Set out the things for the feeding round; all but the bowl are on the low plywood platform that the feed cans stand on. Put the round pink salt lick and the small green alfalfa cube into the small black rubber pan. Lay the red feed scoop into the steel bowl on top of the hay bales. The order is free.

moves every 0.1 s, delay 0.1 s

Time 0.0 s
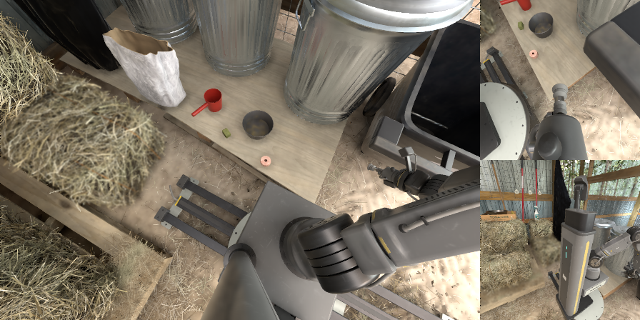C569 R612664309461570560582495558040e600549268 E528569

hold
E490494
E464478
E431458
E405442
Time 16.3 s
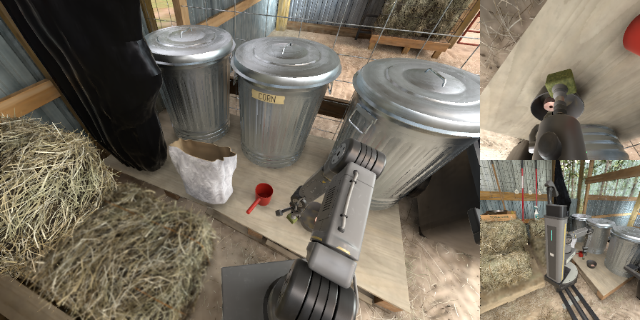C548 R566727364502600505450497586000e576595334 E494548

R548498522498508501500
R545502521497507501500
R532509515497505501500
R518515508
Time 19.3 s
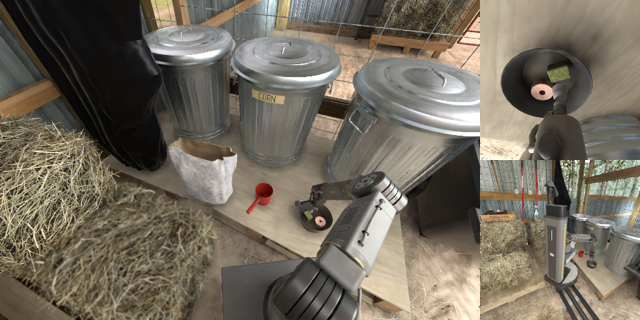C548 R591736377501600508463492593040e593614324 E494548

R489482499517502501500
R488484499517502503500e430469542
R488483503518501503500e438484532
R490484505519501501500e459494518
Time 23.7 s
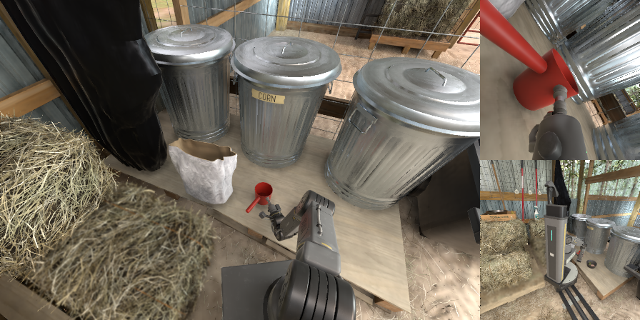C548 R536737395468499595531405510000e563653333 E494548

R496464503e506464513
R495454503500498500500e506455514
R494449504501496500500e505450512
R494447504501495500500
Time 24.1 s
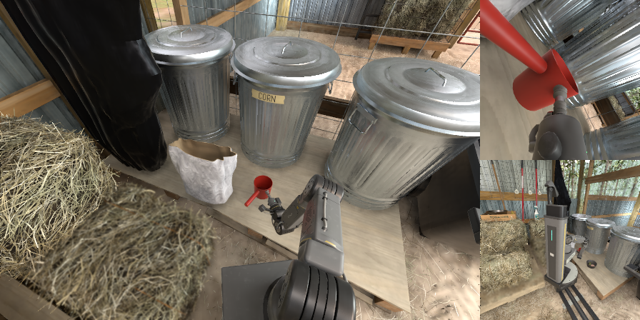C548 R534720397467500594531405511000e565637339 E494548

R493447504500494500500
R493447504500494500500
R494447503501494500500
R494447503501493500500
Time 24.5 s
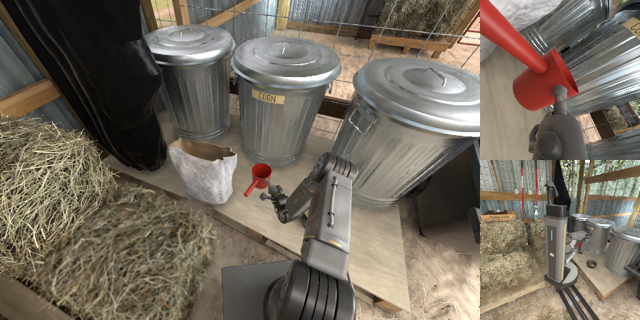C548 R531696398459500591529405513000e567614341 E494548

R493446504500493500500
R493447504500493500500
R493447503500493500500
R494447503500493500500
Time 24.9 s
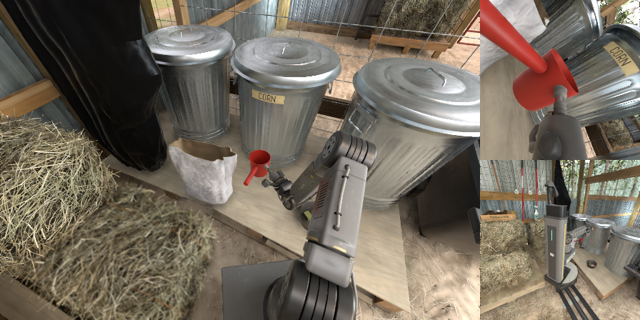C548 R528672399450500586528405516000e566591338 E494548

R494447504500493500500
R494447504500493501500
R494447503501493501500
R494447503501493500500
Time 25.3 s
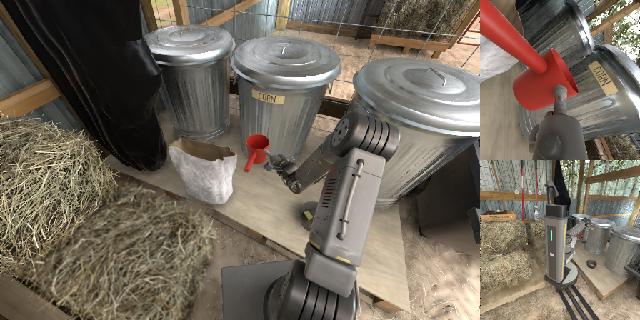C548 R525648401441500581526405519000e563570329 E494548

R493447503500494500500
R493446504500494500500
R494446504500494500500
R494447503500495500500
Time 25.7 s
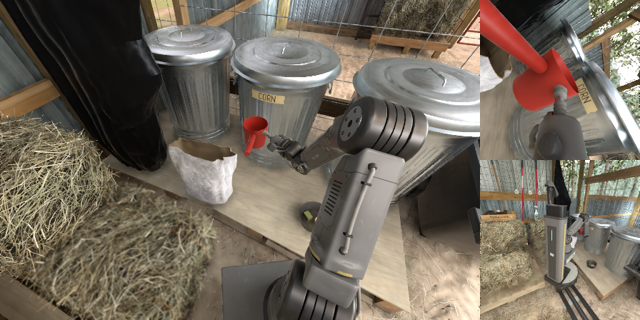C548 R522625402433500575524405521000e558555317 E494548

R494449503500495500500
R495456503500496500500
R496465502501497500500
R497480501
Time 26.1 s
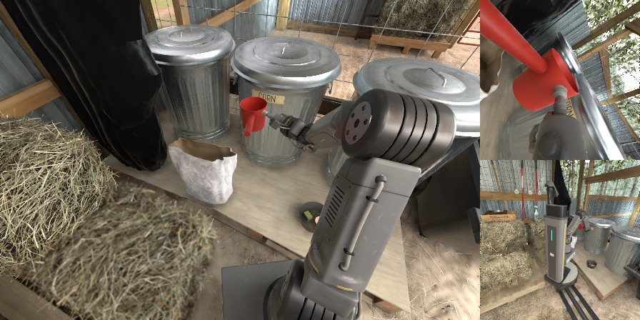C548 R520604404429501570522405523000e552545306 E494548

hold
hold
hold
hold
hold
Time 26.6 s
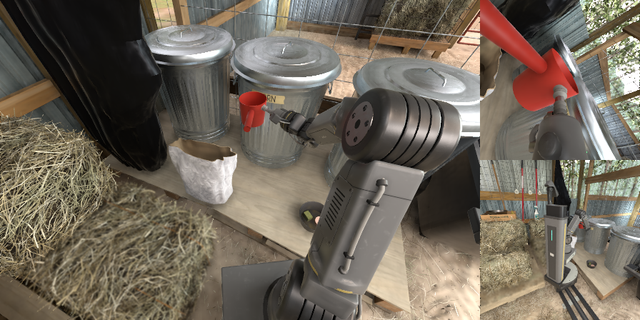C548 R520601404428500570522405522000e551543303 E494548

R500498500
R500494500e500495499
R500490500e501490500
R500487500e501487501
R501484500e500484501
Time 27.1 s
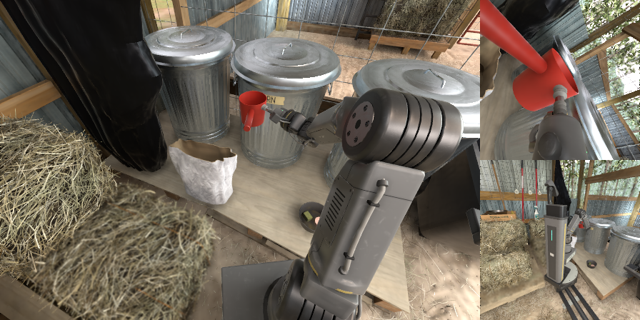C548 R519600404428500570522405522000e551543303 E494548

R501481500e500481500
R500477500e499479499
R500474500e499478497
R500477500e500479498
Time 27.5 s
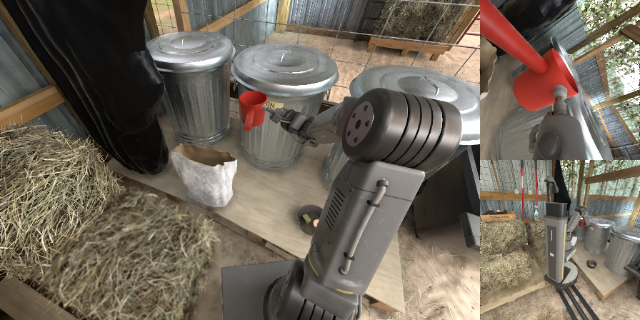C548 R520600404428500570522405522000e551543303 E494548

R500480500e500480500
R500480500e500480500
R500480500e500480500
R500481500e500481501
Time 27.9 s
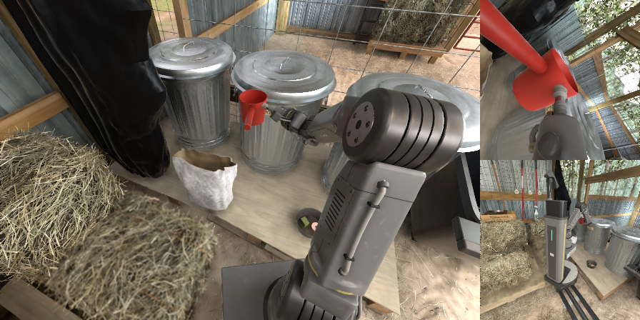C548 R520599404428500570522405522000e551543302 E494548

R500481500e500480500
R500481500e500480500
R500480500e500480500
R500480500e500480500
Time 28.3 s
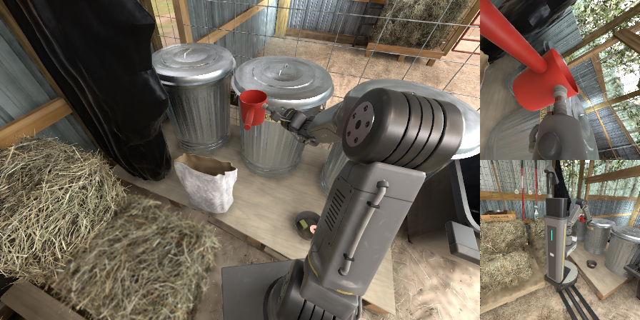C548 R520599404428500570522405522000e551543302 E494548

R500480500e500480500
R500479500e500480500
R499480500e500480500
R499481500e501480500
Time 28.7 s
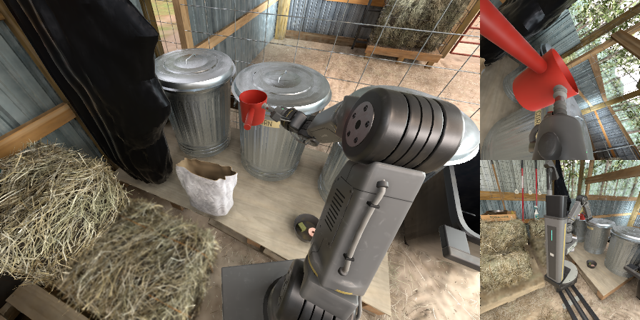C548 R520599404428500570522405522000e551543302 E494548

R500480500e500480500
R501480500e500480500
R500481500e500480500
R500480500e500480500
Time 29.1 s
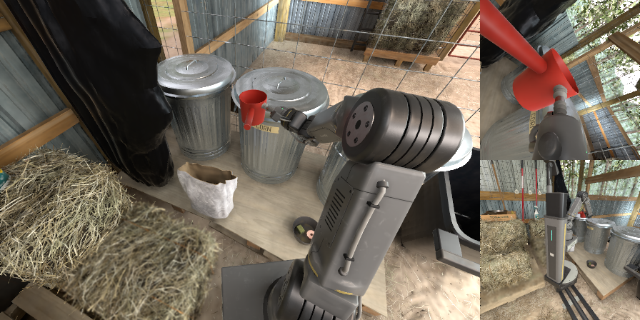C548 R520599404428500570522405522000e551543302 E494548

R500480500e500480500
R500480500e500480500
R500480500e500480500
R500480500e500480500
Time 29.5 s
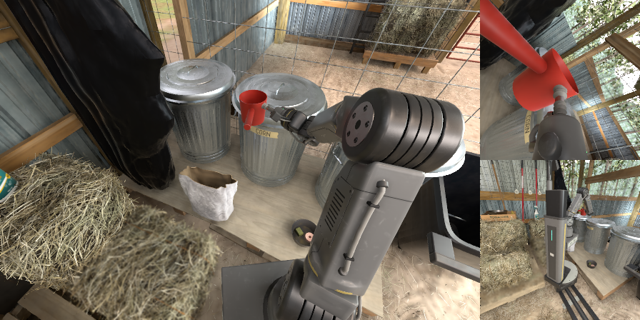C548 R520599404428500570522405522000e551543302 E494548

R500481500e501480500
R500480500e501480500
R500479500e500480500
R500479500e500480499
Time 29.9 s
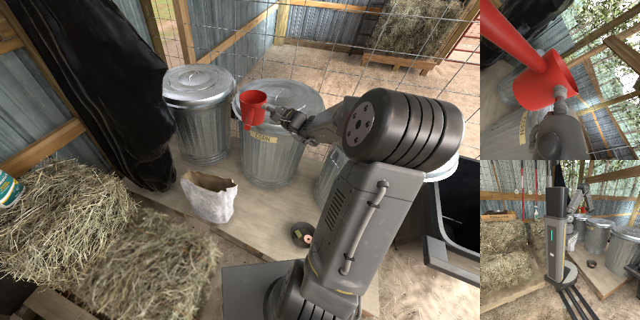C548 R520599404428500570522405522000e551543302 E494548

R500481500e500481500
R500481500e500481500
R500481500e500481500
R500483499e501481501
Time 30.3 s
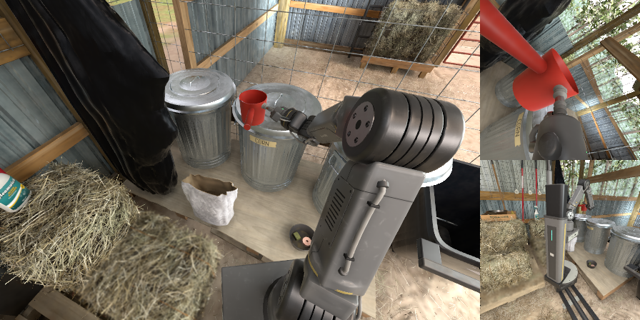C548 R520599404428500570522405522000e551543302 E494548

R500487500e502482503
R500490500e501487503
R500494500e500493501
hold
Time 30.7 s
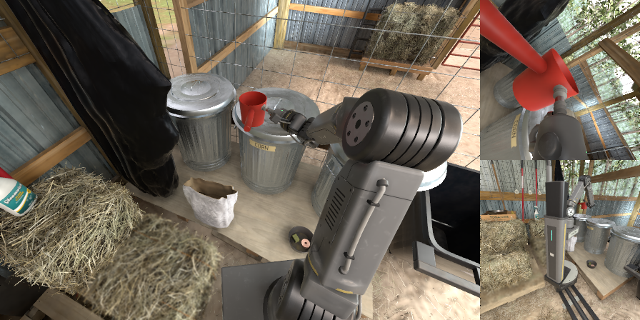C548 R520601404428500570522405522000e551543303 E494548

hold
hold
R501499500
B501500502
B500500507
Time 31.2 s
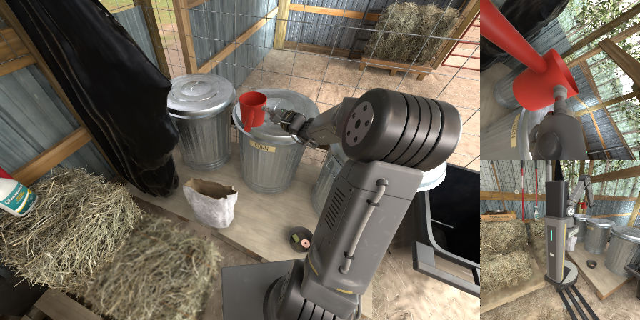C548 R520601404428500570522405522000e551543303 E494548

B499500513
B500500519
R500500501 B501500525
B501500531
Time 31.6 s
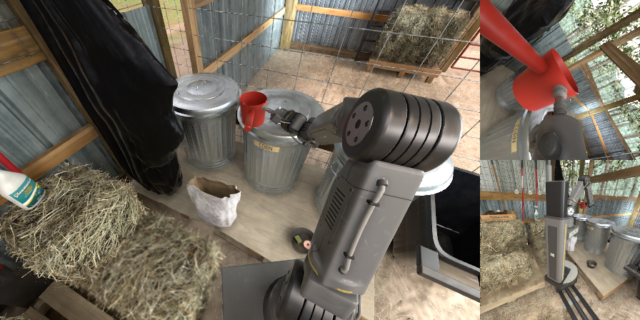C548 R520601404428500570522405522000e551543303 E494548

B500500536
B499500541
B500500547
B501500552
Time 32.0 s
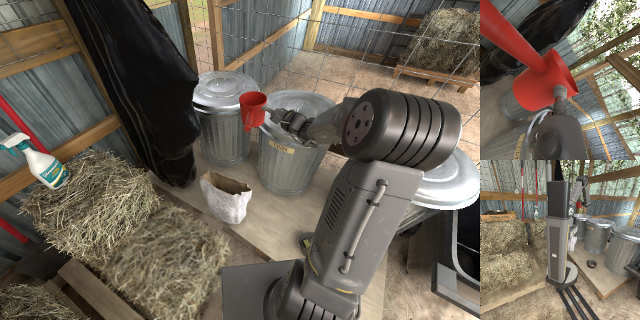C548 R520601404428500570522405522000e551543303 E494548

B500500557
B500500561
B500500565
B500500569
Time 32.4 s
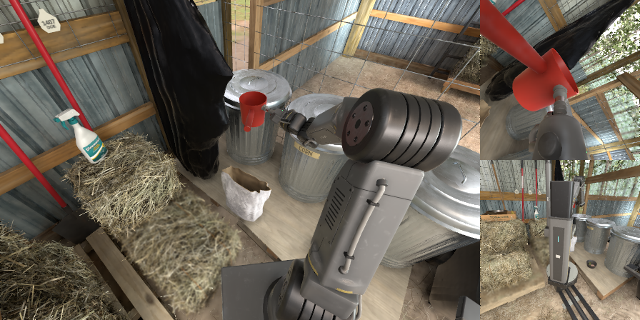C548 R520600404428500570522405522000e551543303 E494548

B500500572
B500500575
B500500578
B500500580
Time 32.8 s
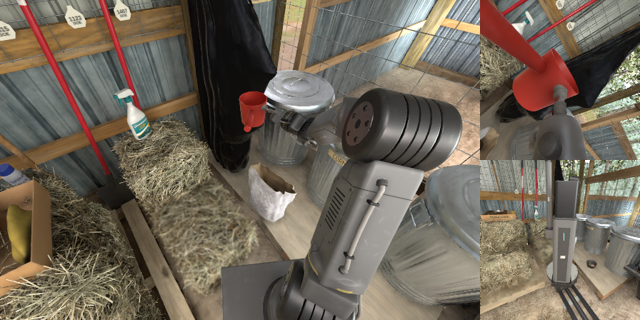C548 R520601404428500570522405522000e551543303 E494548

B500500581
B500500582
B500500582
B500500583
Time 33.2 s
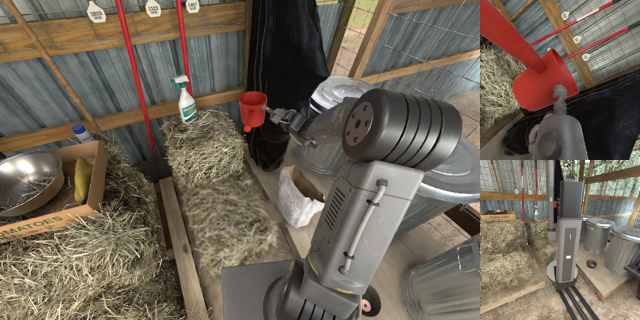C548 R520601404428500570522405522000e551543303 E494548

B500500582
B500500581
B500500581
B500500579
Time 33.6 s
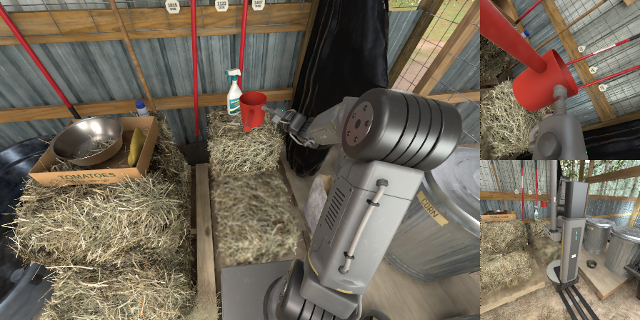C548 R520601404428500570522405522000e551543303 E494548

B500500577
B500500574
B500500571
B500500568
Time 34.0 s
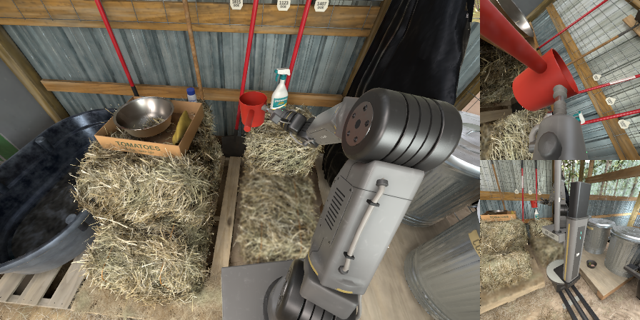C548 R520601404428500570522405522000e551543303 E494548

B500500565
B500500560
B500500555
B500500550
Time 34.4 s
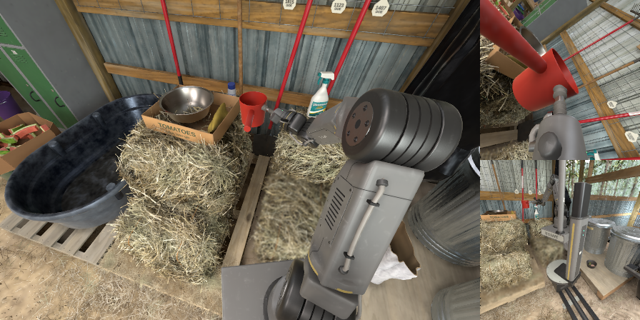C548 R520600404428500570522405522000e551543303 E494548

B500500546
B500500541
B500500535
B500500529
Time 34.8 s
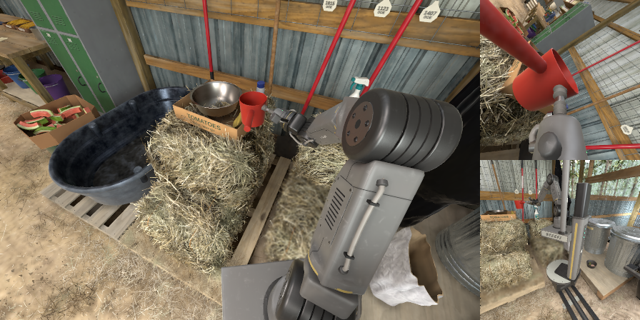C548 R520600404428500570522405522000e551543303 E494548

B500500523
B500500517
B500500510
B500500504
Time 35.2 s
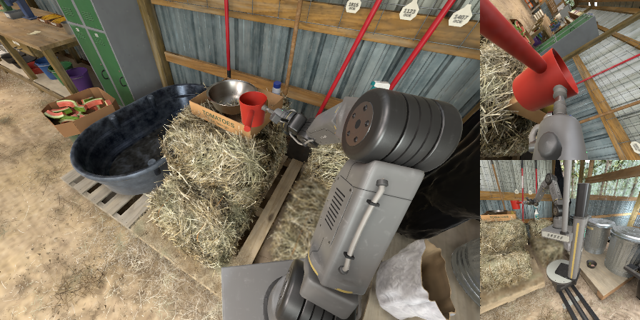C548 R520600404428500570522405522000e551543303 E494548

hold
hold
R494499509499502500500
R487498519497504499500
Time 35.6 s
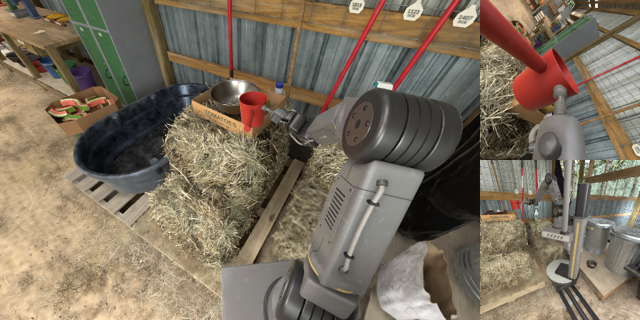C548 R520600404429500570522405522000e551543303 E494548

R480497529495507498500
R477495536494510497500
R475495539492512497500
R475496539491513497500
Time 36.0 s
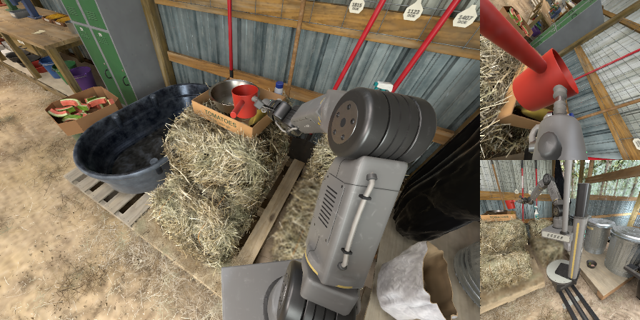C548 R510599418437508578521406527000e548545307 E494548

R476496539491514496500
R478497541492514496500
R480498542492514497500
R482499542492514497500
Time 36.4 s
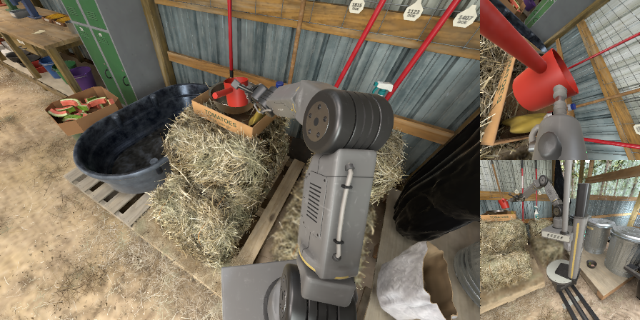C548 R500598436455522587523409535000e540549315 E494548

R483500543493514497500
R484500545493514497500
R485501545494512497500
R488502542496509498500
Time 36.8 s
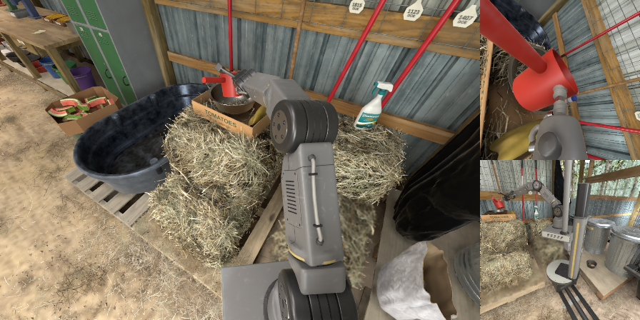C548 R493598456475534591526412540000e529560327 E494548

R492502533498505499500
R497501523
R499500513
R500501507500501500500
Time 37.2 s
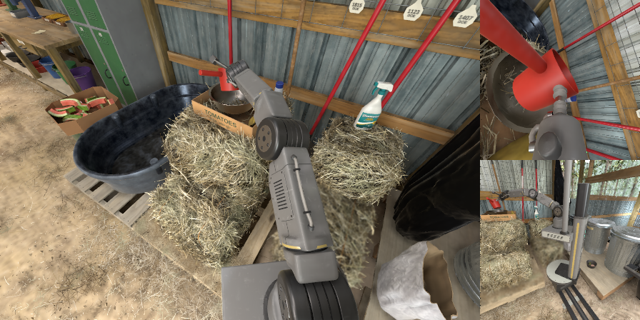C548 R490599469482537591528413541000e524580339 E494548

hold
hold
hold
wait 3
R500500499
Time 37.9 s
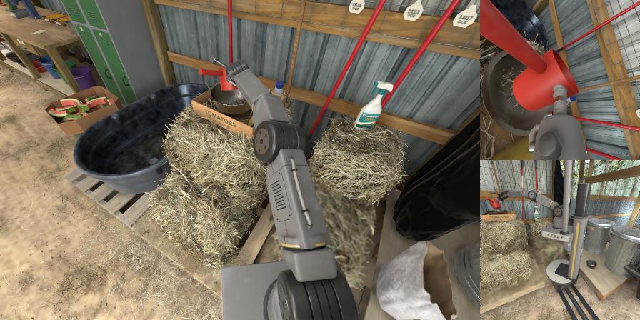C548 R489599470482538591528413541000e523584341 E494548

hold
hold
hold
R500509502
R499519505
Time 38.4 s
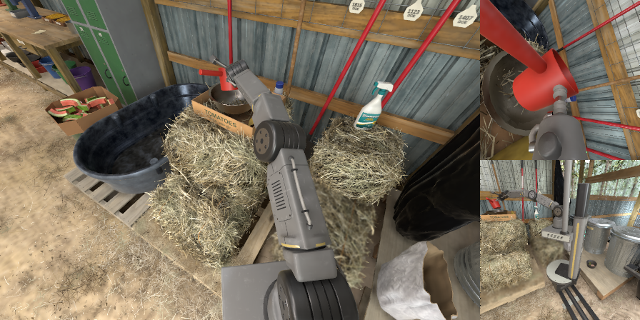C548 R489599469482537591528413541000e523583341 E494548

R499527507501499500500
R499528507
R500530506
R499530505
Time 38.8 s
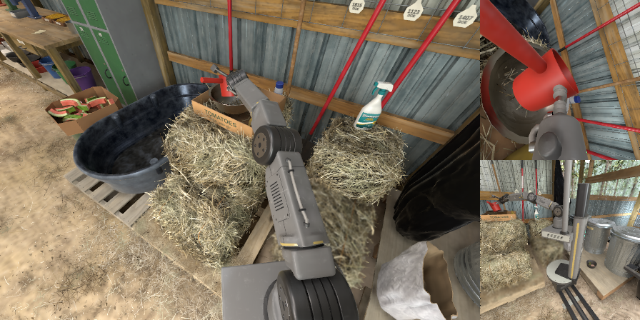C548 R489609472482537591527413541000e522590343 E494548

R500529503
R500526501
R499520500
R499513500
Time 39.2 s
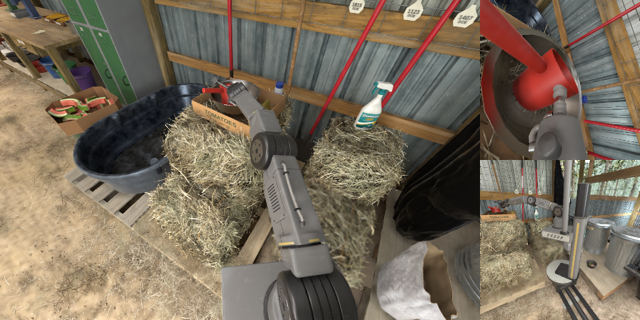C548 R489622474482537591527413541000e521596344 E494548

R500510500
R501508500500500500530
hold
R500501500
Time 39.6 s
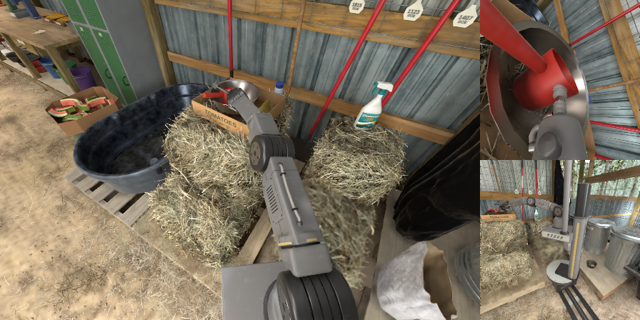C548 R489627474482537591527413541000e520598345 E494548

hold
hold
hold
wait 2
R500496490
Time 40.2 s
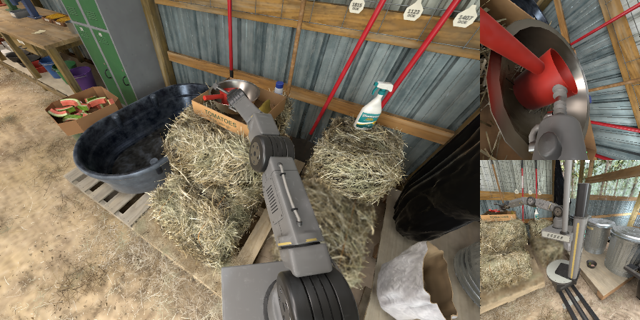C548 R489628474482537591527413541040e520598345 E494548

R502492480
R507486470498501500500
R510484464494501499500
R511481461490501498500
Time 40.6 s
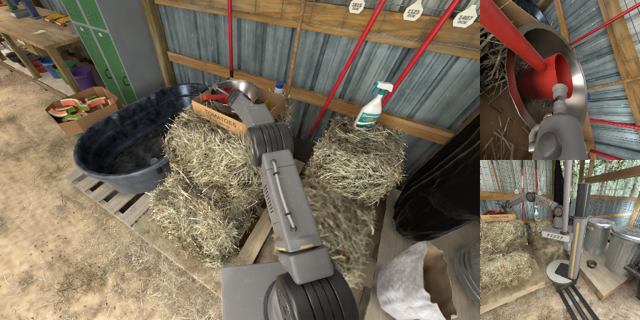C548 R490624466482537591528413541040e516582338 E494548

R509481462486500498500e534459480
R506480464484500497500e538468483
R504479465483499496500e534475484
R505478466484499497500
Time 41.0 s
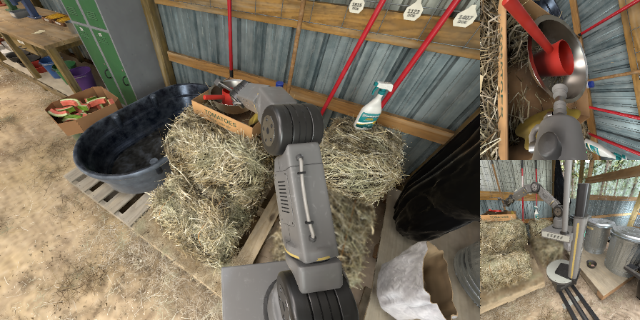C548 R495616449484554583526421556040e526563329 E494548

R506479467485500498500
R505482471488500498500
R503486478492499498500e514491489
R501492488496499499500
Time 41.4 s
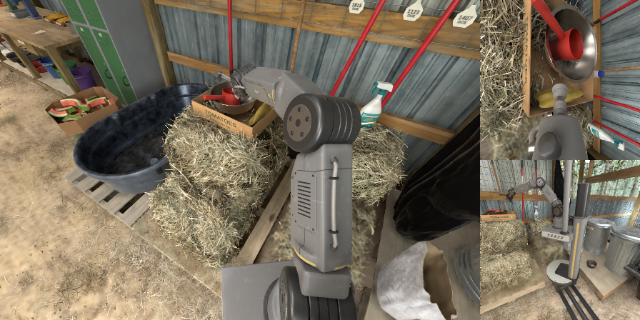C548 R497607435487570570523434571040e535554321 E494548

R501498497
hold
hold
hold
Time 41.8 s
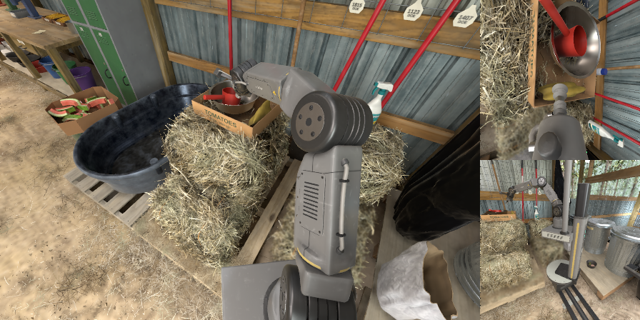C548 R498605432487573567522436574040e538553320 E494548

hold
hold
hold
hold
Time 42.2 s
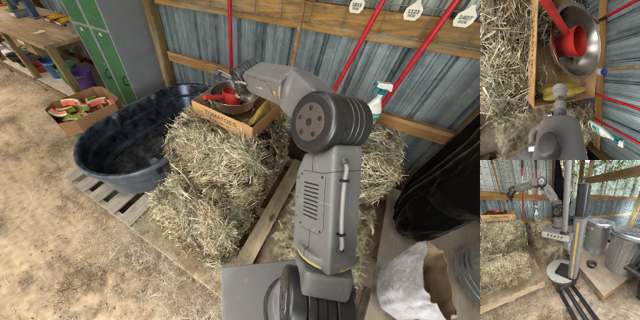C548 R498605432487573567522436574040e538553320 E494548

hold
hold
hold
hold
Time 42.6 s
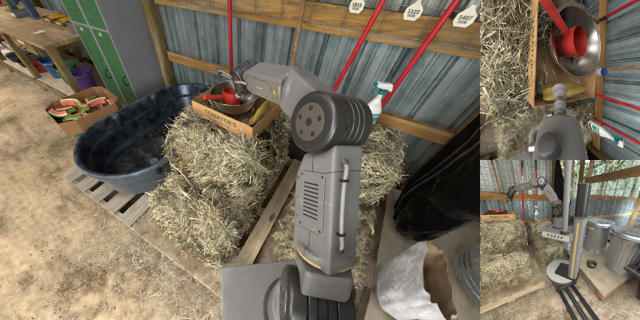C548 R498605432487573567522436574040e538553320 E494548

done
